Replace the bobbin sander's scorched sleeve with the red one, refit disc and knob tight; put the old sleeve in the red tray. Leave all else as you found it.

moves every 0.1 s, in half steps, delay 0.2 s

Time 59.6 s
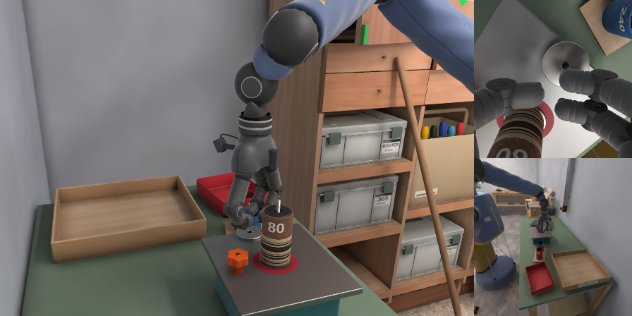C519 R509597432500600500555500584009t500481659i515514660m485512660e580481513

Rt500505500i500495500
Rt500498500i500507500m500508500
R500496496500496500500t500487500i500516500m500518500
R496494491500490500500t500479501i500519500m500525500
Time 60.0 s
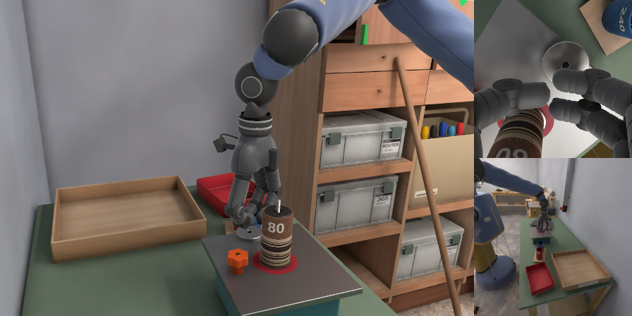C519 R509597432500600500555500584000t500486659i515508660m485507660e580481513

R488492483500480500500t500480502i500521502m500521502
R484492479500472500500t500488501
R481490475500468500500
R482490473500464500500
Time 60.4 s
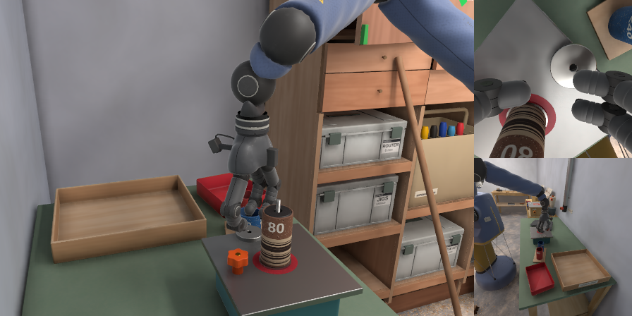C519 R507596430501600500546500589042t500466660i515530661m485531661e579480510

R482490473502464501500
R485492472501464503500m500501500
R488492470499464502500
R490492471500464500500
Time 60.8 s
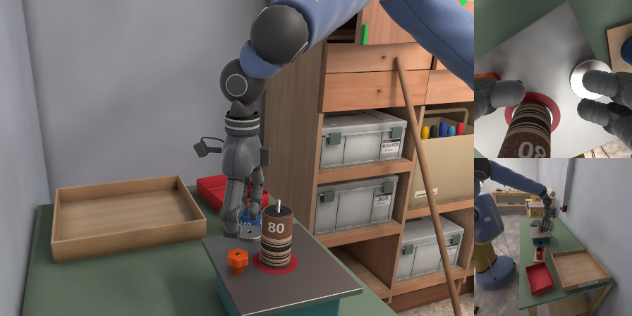C519 R503595425501600501521499598050t500463660i515535662m485535662e578478503

R493494470500466500500e496490462
R495496469500464500500
R499496466500464500500
R501498467500464500500
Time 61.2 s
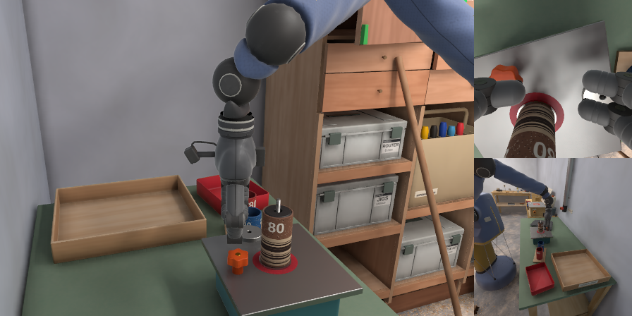C519 R500594419500600500495500600050t500463660i515535662m485535662e577476495

R504498466499464502500
R505498467499464502500
R508498466500466500500
R507500468500470500500
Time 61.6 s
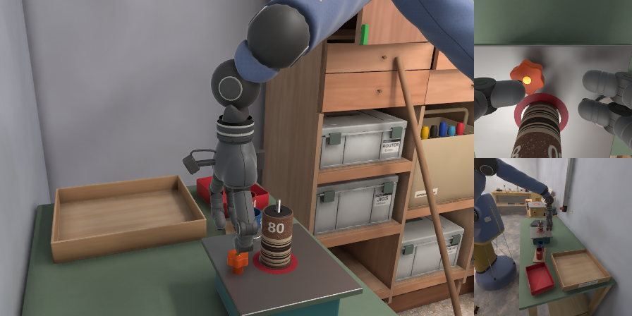C519 R500594412500600501468500595050t500463660i515535662m485535662e577474488

R505500476500478500500
R505498485498486499500
hold
R501498498500498500500
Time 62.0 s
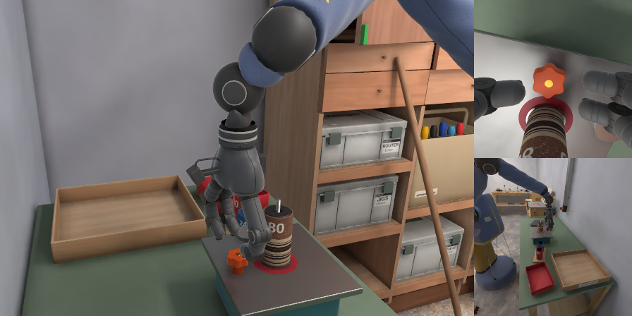C519 R502594407500600501450500586050t500463660i515535662m485535662e578472483

R501498498
hold
R504498497t500503498i500497498m500497498
R504504497499504502500i500498499m500498499
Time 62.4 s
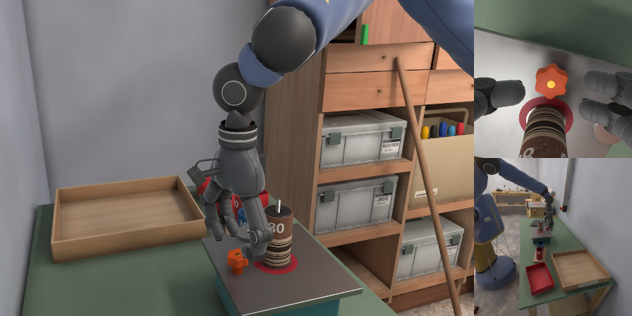C519 R502594406501600500448500585050t500463660i515535662m485535662e578472482

R505512498499506502500i500498499m500498499
R505528498500506500500t500503499i500498499m500498499
R505538498500506500500t500501500i500499499m500499499
R504534497t500503499i500496499m500496499
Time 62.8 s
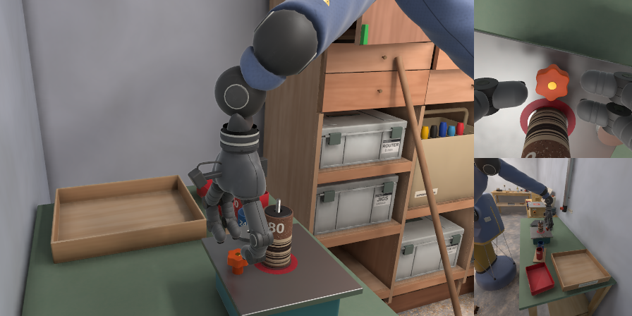C519 R502596406500600500451500587045t500466658i515534661m485533661e577473484

R504524497t500499500i500500501m500501500
R504510497i500501500m500501500
Rt500498501
Ri500501500
